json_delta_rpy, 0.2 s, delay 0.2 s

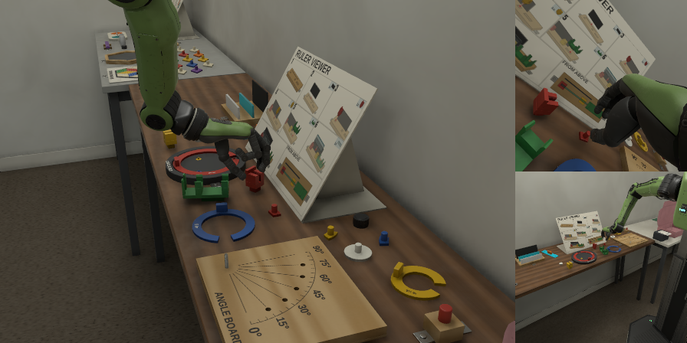R 136 -678 96, -11 -37 -92, 14 -92 35, 26, tips 15 26 124, 24 67 125, 6 68 126, -10 40 66. Base. Camera -851 -576 548, 90 -11 -42, -13 -99 -2

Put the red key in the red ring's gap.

{"arm": {"position": {"x": -10.8, "y": -11.8, "z": -0.9}, "rotation": {"roll": 0.5, "pitch": 0.6, "yaw": -0.1}, "grip": 0.28}}
